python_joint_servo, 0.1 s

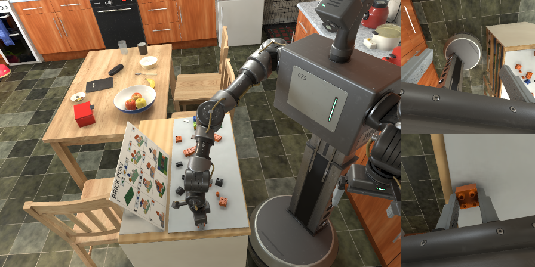R joints 77 -5 -117 44 -62 8 -14, 598 -65 33, 0 0 -100, -37 -93 0, 30. L joints 153 51 -121 135 -80 41 -153, 351 340 461, 0 0 -100, 64 -77 0, 110. Torso joints 883. Base. Camera 831 449 1078, -34 -63 -69, -84 54 -8
right.servo_j([1.343, -0.086, -2.040, 0.776, -1.090, 0.143, -0.244])
right.gripper.move(0.030)
left.servo_j([2.670, 0.897, -2.107, 2.357, -1.391, 0.713, -2.679])
left.gripper.move(0.110)
torso.move(0.883)
base.move(0.000, 0.000, 0.000)

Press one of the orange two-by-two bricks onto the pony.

right.servo_j([1.389, 0.018, -1.985, 0.975, -1.122, 0.073, -0.185])
right.gripper.move(0.001)
left.servo_j([2.670, 0.894, -2.105, 2.358, -1.389, 0.715, -2.674])
